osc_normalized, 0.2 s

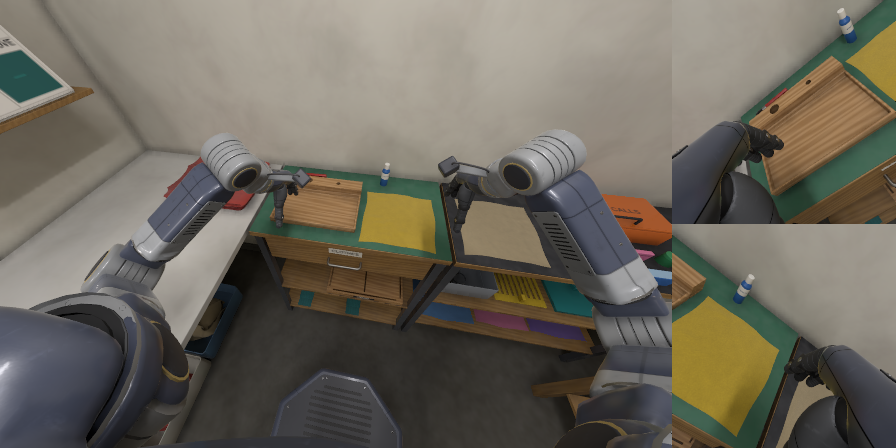R 523 -194 222, 0 0 -100, 100 0 0, 96, tips 15 -12 123, 21 106 124, 4 106 125, -13 107 122, -28 104 102. L 483 214 195, 0 0 -100, -100 0 0, 96, tips 15 12 123, 21 -106 124, 4 -106 125, -13 -107 122, -28 -104 102. Base. Camera 103 14 608, 64 12 -76, 18 -98 0

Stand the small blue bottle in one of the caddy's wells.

[-0.001, 0.000, 0.001, 0.000, 0.000, 0.000, -1.00, 0.000, 0.000, 0.000, 0.000, 0.000, 0.000, 0.000, 0.000, 0.000, 0.000, 0.000, 0.000, 0.000, 0.000, 0.000, -0.001, 0.000, 0.001, 0.000, 0.000, 0.000, -1.00, 0.000, 0.000, 0.000, 0.000, 0.000, 0.000, 0.000, 0.000, 0.000, 0.000, 0.000, 0.000, 0.000, 0.000, 0.000, 0.184, 0.000, 0.002]
